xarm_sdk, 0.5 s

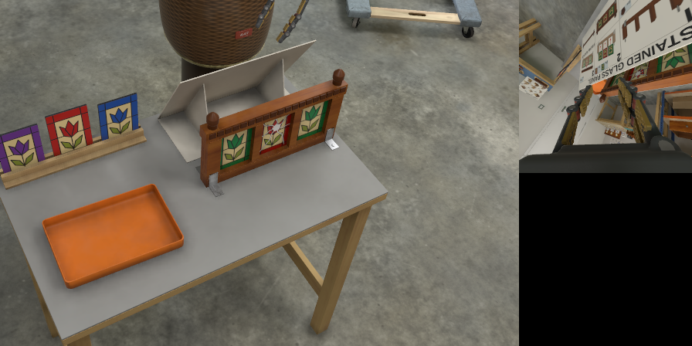R 484 -86 339, 17 -63 -75, 63 66 -41, 54. Base. Camera 1642 -870 1354, -54 38 -75, 48 87 9
arm.set_servo_cartesian([483.6, -85.6, 338.8, -151.2, 30.6, 152.1])
arm.set_gripper_position(349)
base.move(0.0, 0.0, 0.0)

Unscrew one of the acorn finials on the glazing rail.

arm.set_servo_cartesian([543.5, -19.4, 337.4, -187.3, 21.7, 88.7])
base.move(0.0, 0.1, 0.0)
